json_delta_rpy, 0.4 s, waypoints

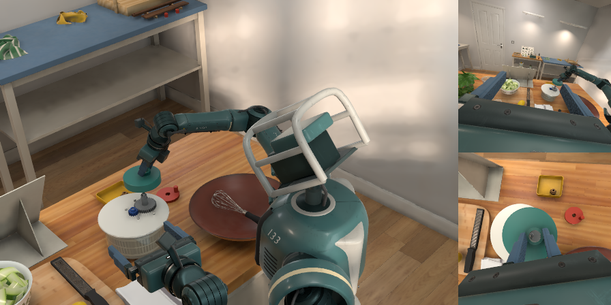R 507 -449 250, 42 -20 -89, -43 -91 0, 33. L 378 254 568, 62 -78 -7, -78 -62 -4, 110. Base. Camera 155 1146 1345, 5 -84 -55, -100 -2 -5

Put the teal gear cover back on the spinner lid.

{"right": {"position": {"x": 10.3, "y": 21.3, "z": -37.2}, "rotation": {"roll": -0.3, "pitch": -0.4, "yaw": 1.9}, "grip": 0.00}, "left": {"position": {"x": -0.3, "y": -0.2, "z": 0.1}}, "base": {"forward": -0.2, "left": -0.1, "turn_left": 0.0}}
